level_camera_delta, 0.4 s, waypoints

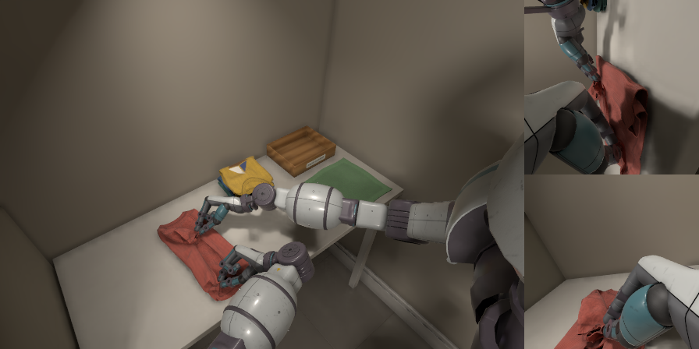R -226 883 687, -62 53 -58, -74 -14 66, 0, tips 18 48 153, 26 62 154, 9 56 80. L -129 887 493, -73 58 -36, 47 5 -88, 0, tips 23 -50 151, 25 -69 153, 9 -56 79. Base. Camera 1701, -1 68 73, 100 2 0

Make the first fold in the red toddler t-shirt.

R500500500501499501521t504481500i497525500m500499513 L500500500500500500521t499520502i498483502m500501513
